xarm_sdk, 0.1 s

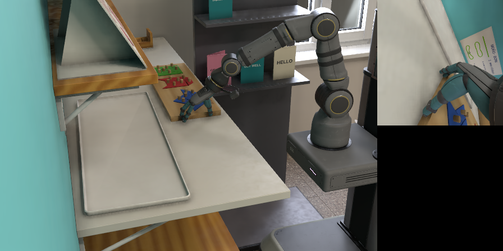R 499 -129 14, 2 -27 -96, 100 5 0, 81, tips 10 -9 103, 20 89 104, 5 90 105. Base. Camera 905 1350 736, -22 -87 -44, -97 26 -3
arm.set_servo_cartesian([498.5, -128.6, 14.3, 179.7, 15.6, 92.9])
arm.set_gripper_position(850)
arm.move_thumb(10.0, -9.1, 102.9)
arm.move_index(20.4, 89.3, 104.2)
arm.move_middle(4.9, 89.7, 105.2)
base.move(0.0, 0.0, 0.0)

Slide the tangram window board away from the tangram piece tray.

arm.set_servo_cartesian([498.0, -184.7, 15.7, 179.8, 15.9, 93.4])
arm.set_gripper_position(847)
arm.move_thumb(0.0, -8.4, 101.1)
arm.move_index(20.3, 89.3, 104.3)
arm.move_middle(5.2, 89.8, 105.4)
base.move(0.0, 0.3, 0.0)
